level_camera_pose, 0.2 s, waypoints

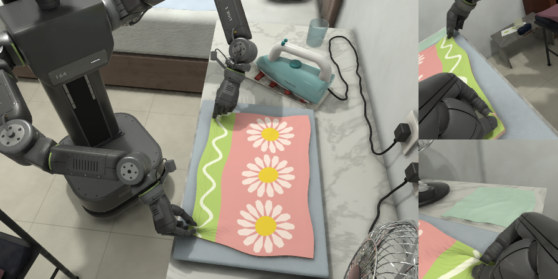R -42 764 321, 71 70 -1, -2 0 -100, 0, tips 15 32 104, 14 45 104, 5 38 53, -8 35 47, -18 35 43. L 20 762 700, -25 97 5, 21 0 98, 0, tips 14 -45 101, 12 -57 105, 5 -37 53, -8 -34 48, -18 -34 44. Camera 1555, 0 79 61, 100 0 0
R489691330571570499498500400000t500500500i500500500m500500500r500500500l500500500 L505690425475597505521500598000t500500500i500500500m500500500r500500500l500500500

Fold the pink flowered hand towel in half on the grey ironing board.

R486691331571571499498500400000t503536478i507470479r499501499 L502690426474596506522500598000t504474482i507535483
